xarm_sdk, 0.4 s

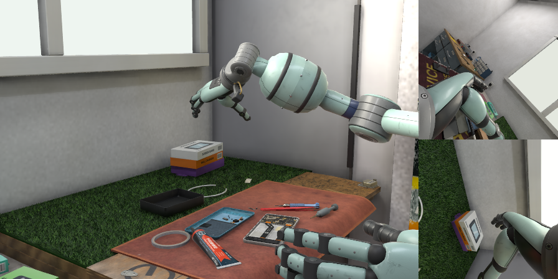R 459 -797 167, -33 -59 -73, 86 -51 3, 96, tips 15 -25 116, 21 119 116, 4 119 117, -13 120 113. L 464 14 158, 41 -91 -2, -91 -41 -9, 96, tips 15 12 123, 21 -106 124, 4 -106 125, -13 -107 122. Camera 643 459 344, -12 -98 -18, -99 12 -1
right.set_servo_cartesian([458.8, -797.4, 166.7, 177.7, 42.7, 57.7])
right.set_gripper_position(850)
right.move_thumb(14.6, -25.0, 115.7)
right.move_index(20.6, 119.1, 116.2)
right.move_middle(3.7, 119.1, 117.1)
right.move_ring(-12.5, 119.9, 113.3)
left.set_servo_cartesian([463.8, 14.5, 158.4, -100.3, -84.9, -145.6])
left.set_gripper_position(850)
left.move_thumb(15.0, 12.0, 123.1)
left.move_index(21.1, -105.6, 124.2)
left.move_middle(4.0, -106.2, 125.3)
left.move_ring(-12.6, -106.9, 121.5)

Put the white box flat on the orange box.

right.set_servo_cartesian([451.8, -786.3, 171.3, 178.2, 42.5, 57.7])
right.move_thumb(14.7, -25.2, 115.6)
right.move_index(20.7, 119.4, 115.6)
right.move_middle(3.6, 119.9, 116.6)
right.move_ring(-12.6, 120.3, 113.1)
left.set_servo_cartesian([463.9, 14.5, 158.3, -99.9, -84.8, -146.0])
